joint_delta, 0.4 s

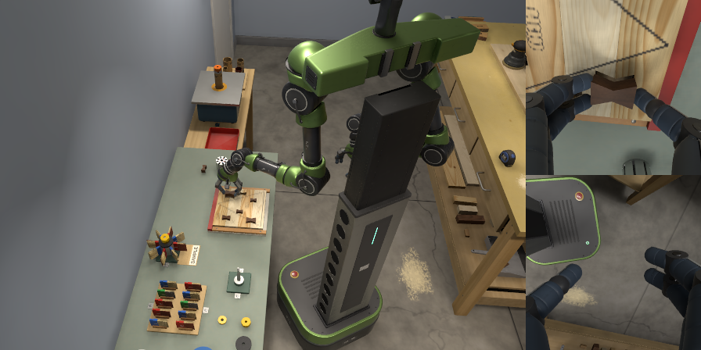R joints -29 -34 124 24 -110 30, 198 -95 143, 19 19 -96, 98 -3 19, 62, tips 0 -41 146, 12 38 146, -12 38 146. L joints 30 -16 99 -24 -51 -139, 345 409 62, -2 -3 -100, 49 87 -3, 37, tips 0 27 145, 12 -27 147, -12 -27 147. Torso joints 817. Base. Camera -903 843 1575, 62 -30 -73, -42 -91 1

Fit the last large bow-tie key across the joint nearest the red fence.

R500500500500500500501t500501499m500500500 L499505483495506507485t500489497i500509498m500509498 B500500500
